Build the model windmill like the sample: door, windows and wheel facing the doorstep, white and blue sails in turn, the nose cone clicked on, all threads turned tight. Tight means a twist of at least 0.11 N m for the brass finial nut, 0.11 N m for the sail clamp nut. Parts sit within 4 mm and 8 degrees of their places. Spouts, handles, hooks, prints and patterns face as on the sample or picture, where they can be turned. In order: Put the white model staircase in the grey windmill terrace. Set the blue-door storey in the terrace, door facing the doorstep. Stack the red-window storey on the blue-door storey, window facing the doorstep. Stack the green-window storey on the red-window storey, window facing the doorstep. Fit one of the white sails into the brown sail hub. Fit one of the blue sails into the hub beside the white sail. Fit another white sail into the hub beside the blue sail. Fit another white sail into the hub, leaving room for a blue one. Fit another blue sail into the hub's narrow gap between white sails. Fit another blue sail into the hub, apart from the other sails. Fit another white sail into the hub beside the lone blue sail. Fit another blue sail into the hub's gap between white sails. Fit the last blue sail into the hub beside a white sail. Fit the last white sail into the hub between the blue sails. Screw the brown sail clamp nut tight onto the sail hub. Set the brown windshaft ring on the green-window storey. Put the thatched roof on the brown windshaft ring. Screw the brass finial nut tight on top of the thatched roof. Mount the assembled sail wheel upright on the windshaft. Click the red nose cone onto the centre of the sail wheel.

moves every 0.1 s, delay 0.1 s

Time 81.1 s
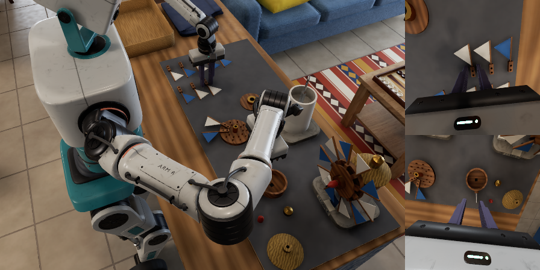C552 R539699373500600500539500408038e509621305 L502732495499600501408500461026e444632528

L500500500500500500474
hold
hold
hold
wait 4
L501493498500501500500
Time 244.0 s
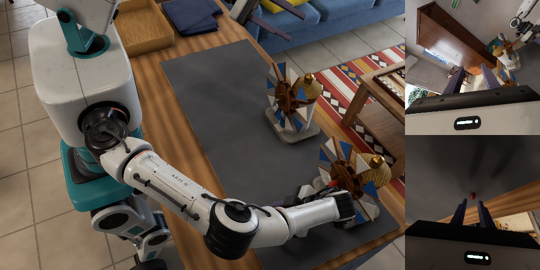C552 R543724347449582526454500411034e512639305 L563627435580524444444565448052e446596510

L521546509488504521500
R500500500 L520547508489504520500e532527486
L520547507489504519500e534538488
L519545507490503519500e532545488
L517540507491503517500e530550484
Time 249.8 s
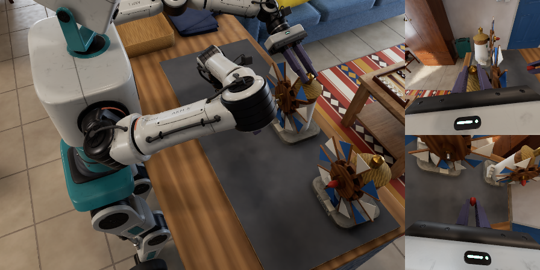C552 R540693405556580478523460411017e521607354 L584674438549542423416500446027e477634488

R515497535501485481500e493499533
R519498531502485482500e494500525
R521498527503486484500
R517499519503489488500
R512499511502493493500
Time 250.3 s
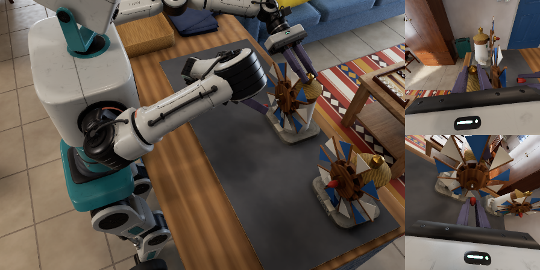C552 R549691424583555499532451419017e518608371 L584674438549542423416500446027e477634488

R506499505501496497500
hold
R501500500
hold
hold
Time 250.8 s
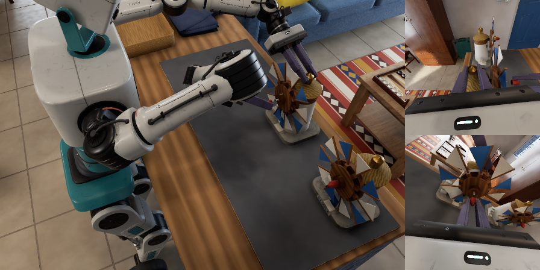C552 R552691427587550506534450420017e519609371 L584674438549542423416500446027e477634488

hold
hold
R504500501500501500500
R507499503
R508499504
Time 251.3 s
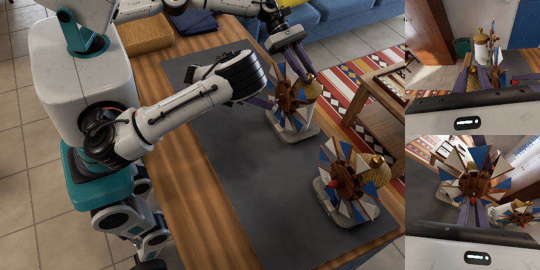C552 R553691427587550505533450420017e519609371 L584674438549542423416500446027e477635488

R508499503
R507500503
R505500503
R503500501
hold
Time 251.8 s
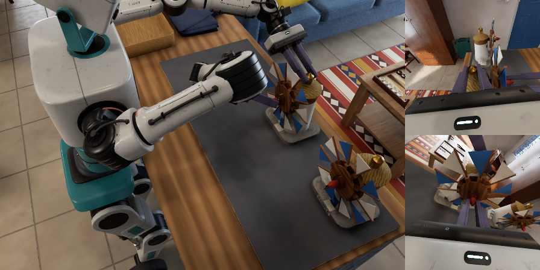C552 R557690428587550505533450420017e519609371 L584674438549542423416500446027e477634488

R501501500
R501501500500501500500
hold
R500500500
hold
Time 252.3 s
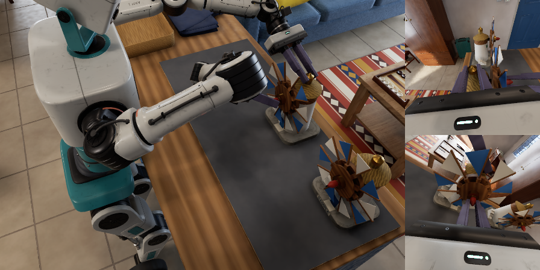C552 R557691428587550505533450420017e519609371 L584674438549542423416500446027e477634488

hold
R503500501
R506500503 L501501501
R507500503 L500502501
R511500504
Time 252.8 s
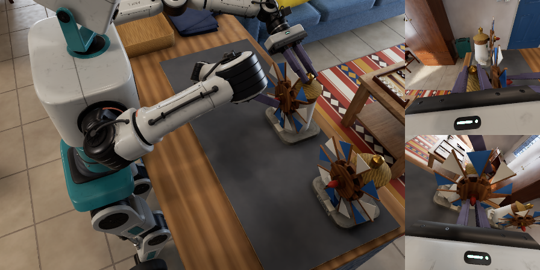C552 R558691429587550504533450420017e519609371 L584674438549542424416500446027e477635488

R513500506 L499503500
R514500507
R512500507 L495503498500502500500
hold
R511500506
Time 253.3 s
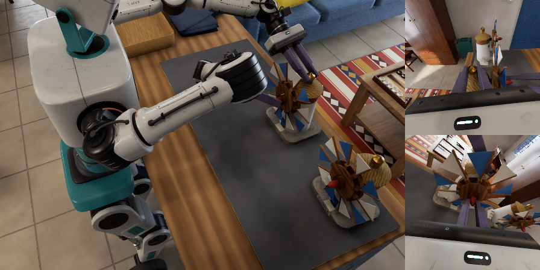C552 R559691429586550503532450420017e519610371 L585674439551542425417501444027e476634489

hold
hold
R508500505 L495503498
R504500503e499498501 L496502498
R501500502
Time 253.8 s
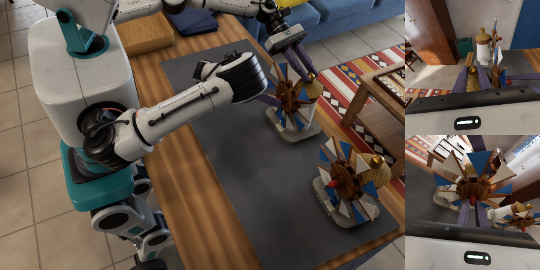C552 R559691429586550504533450420017e519610371 L585674439551542425417501444027e476634489

R498500501 L497501499
R497500501
L498500500
hold
hold
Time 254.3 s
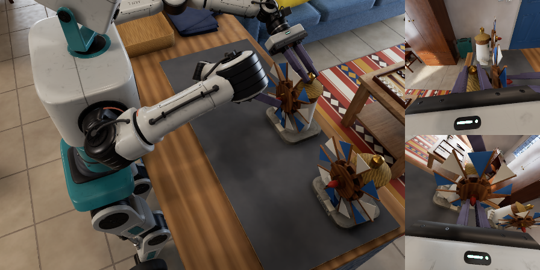C552 R559691429587550504533450420017e519609371 L585674439550542424416501445027e476634489

R498500501
R499500502500500500517 L498500500500501501529
hold
hold
hold
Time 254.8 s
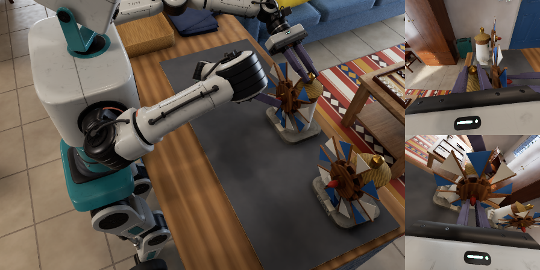C552 R559691429587550504533450420017e519609371 L585674439550542424416501445030e477634488

hold
R500500500
L500499500
R495497499 L498492503
R489494499 L495484507
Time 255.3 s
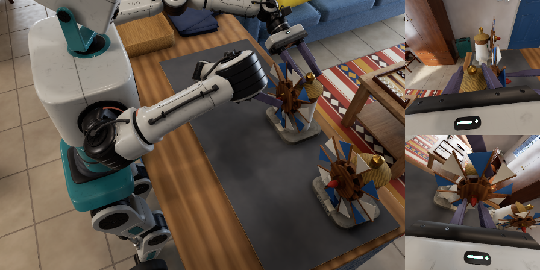C552 R559691429587550504533450420034e519609371 L584674439549542424416500446056e477634488

R482489499 L492476512
R476484497500500500516 L489471516
R474481494 L485470522
R475479491 L482472525
R481483492e492486497 L485479522
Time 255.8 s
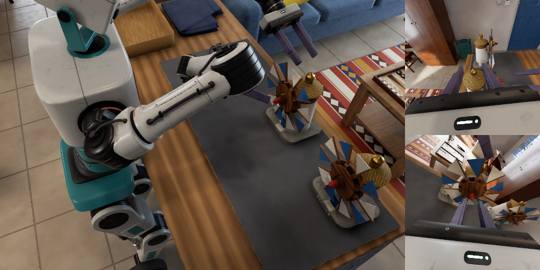C552 R547682427587550505533450420034e517604371 L578659448550542424416500445056e471624497

R488489495 L489486516
R495495498 L495494508
hold
hold
hold
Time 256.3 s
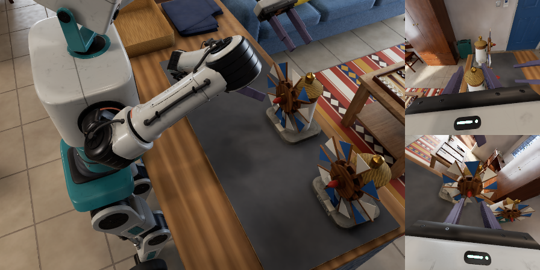C552 R542678425587550505533450420050e514600370 L574654454549542424416500446056e466619503

hold
hold
L500500500
hold
hold
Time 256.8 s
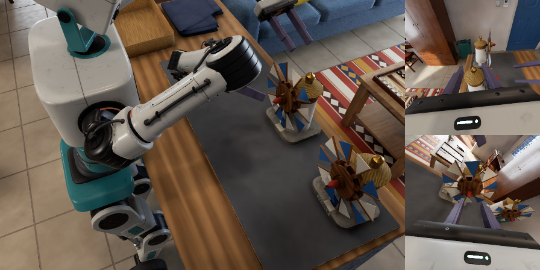C552 R542678425587550504533450420050e514600370 L574654454549542424416500446056e466619503

hold
hold
hold
hold
hold
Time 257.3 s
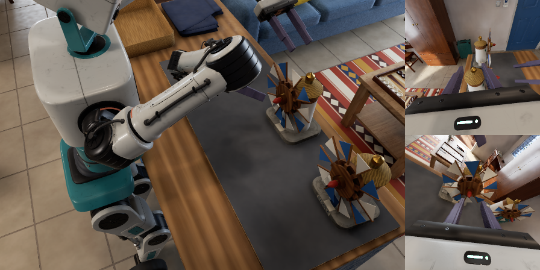C552 R542678425587550504533450420050e514600370 L574654454549542424416500446056e466619503

done
